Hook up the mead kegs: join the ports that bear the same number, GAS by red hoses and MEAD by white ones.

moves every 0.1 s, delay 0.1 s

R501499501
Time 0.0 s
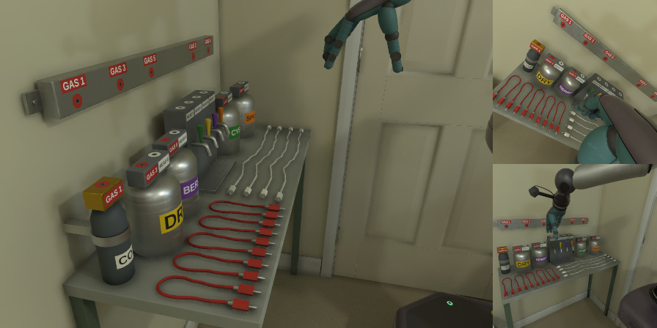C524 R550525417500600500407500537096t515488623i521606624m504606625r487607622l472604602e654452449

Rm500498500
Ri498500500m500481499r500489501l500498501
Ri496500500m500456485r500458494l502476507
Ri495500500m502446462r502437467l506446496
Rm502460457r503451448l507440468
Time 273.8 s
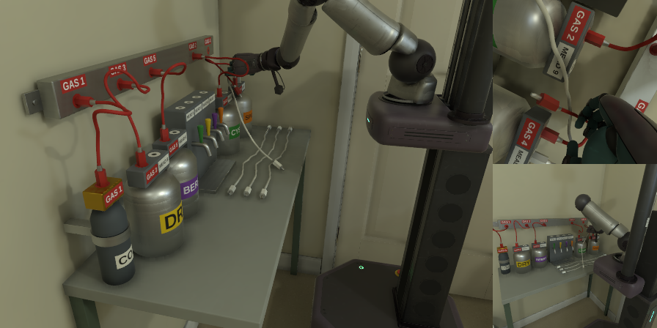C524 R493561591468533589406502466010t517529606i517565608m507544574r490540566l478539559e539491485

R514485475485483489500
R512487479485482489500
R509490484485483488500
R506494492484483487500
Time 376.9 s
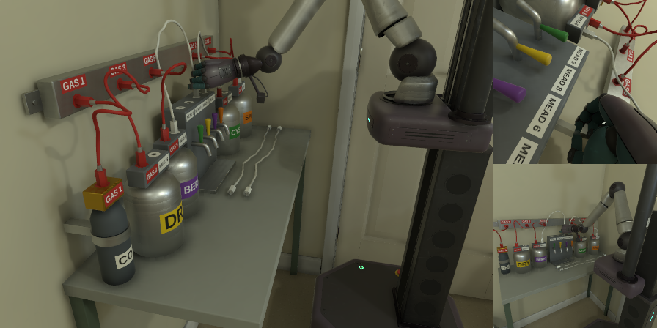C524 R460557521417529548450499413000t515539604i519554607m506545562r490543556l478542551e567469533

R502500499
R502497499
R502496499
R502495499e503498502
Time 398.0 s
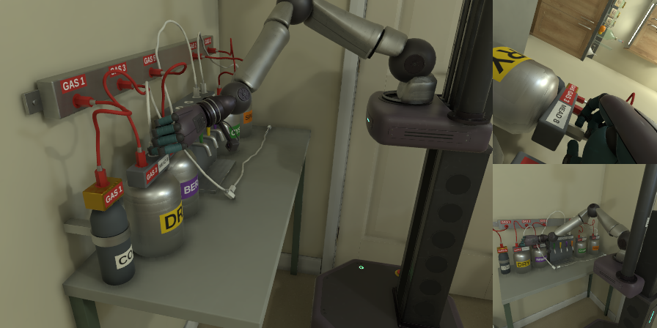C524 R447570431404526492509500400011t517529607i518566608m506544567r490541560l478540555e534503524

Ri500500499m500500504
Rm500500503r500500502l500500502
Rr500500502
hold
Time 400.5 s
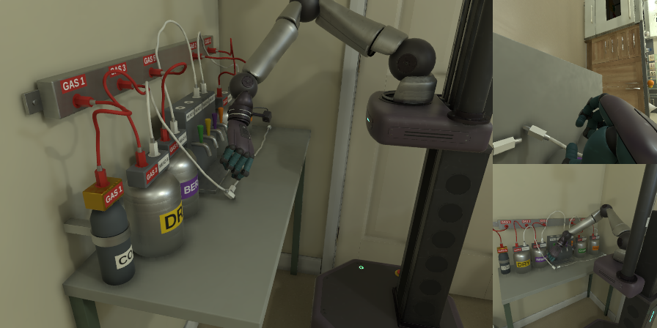C524 R488604466451586488547514413014t517526607i517568607m506543574r490540566l479539560e546505550

R504506505
hold
hold
hold
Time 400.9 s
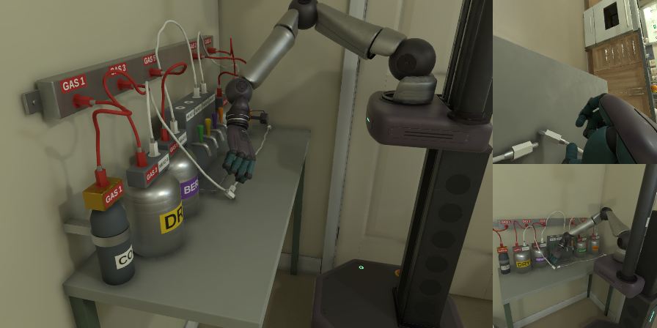C524 R490608469457589486551511415014t517526607i517568607m506543574r490540566l479539560e545509552

R499508501t500498500i500502501
R498516501
R496524501500500501500i500502500
R494526500
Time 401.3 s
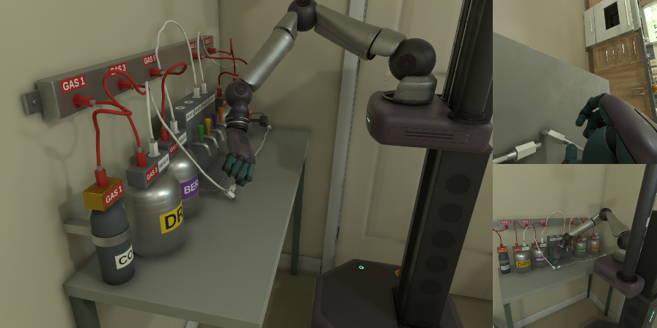C524 R489611469457589486551511415017t517525607i517569608m506543574r490540566l479539560e545510551

R493525499
R493522499
R494517499
R496512499
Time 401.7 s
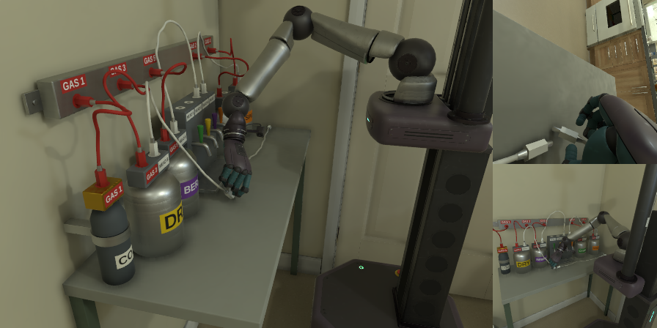C524 R487619469456589486551512415017t517524607i517570608m506543574r490540566l479539560e542516551

R497507499
hold
hold
hold
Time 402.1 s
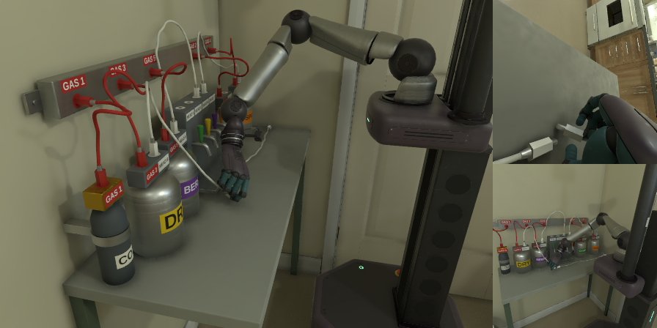C524 R486621468456589486551512415017t517524607i517570608m506543574r490540566l479539560e541519550

hold
R501499500500501500500t500505500i500495500
hold
Ri500495500
Ri501495500
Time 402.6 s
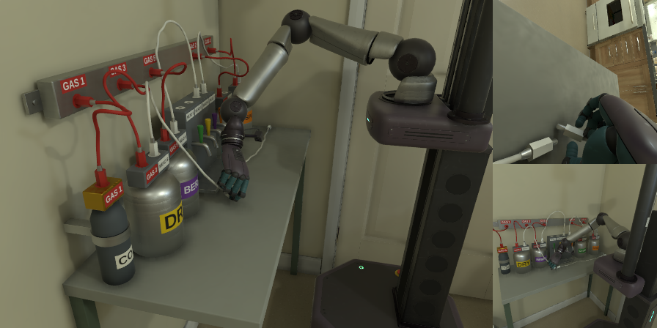C524 R486621468456589487550512414011t517528607i517566608m506543574r490540566l479539560e540519550

Rt500501500i501495500
Rt500502500i500495500
Rt500503500i500495500
Rt500500499i500498499
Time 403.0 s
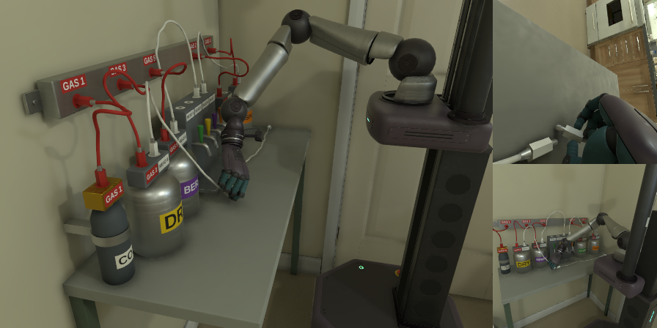C524 R486621468456589487550512414007t517530607i518561608m506543574r490540566l479539560e540519550

R502496501t501504497i501495497m500500498r500500498l500500498
R503492501t501509495i502492494m500500497r500500497
R504483501t501510496i502491495m500500497r500500497l500500497
R505476502t501510497i502489495m500500497r500500497
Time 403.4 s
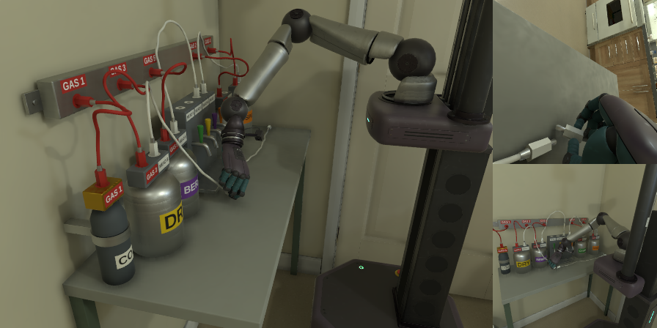C524 R486620468456589487550512414004t518533605i519559607m506543572r490540564l479539558e541518550

R506474502m500500497r500500497l501501498
R505477502m500500497r500500497l501501498
R504484501m500500497r500500497l501501498
Rm500500497l500500498
